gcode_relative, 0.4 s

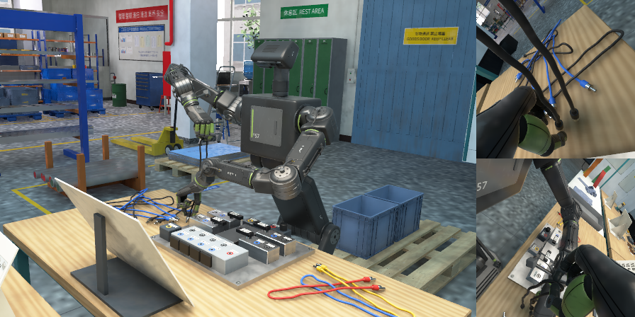R 310 -121 300, -1 0 -100, 0 100 0, 0, tips 18 36 106, 19 53 108, 6 45 63, -10 43 56, -22 41 51. L 387 -111 34, 6 2 -100, -25 97 1, 9, tips 15 -30 124, 16 -64 125, 6 -44 74, -10 -40 66, -21 -39 60. Base. Camera 1358 1113 612, -69 -69 -23, -71 70 3

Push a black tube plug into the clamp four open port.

T2 G91 G1 X0.0 Y0.0 Z0.0 A0.0 B0.0 C0.0 S0.4
T2 M100 (thumb) 0.2 -5.3 0.1
T2 M100 (index) 0.1 4.1 0.1
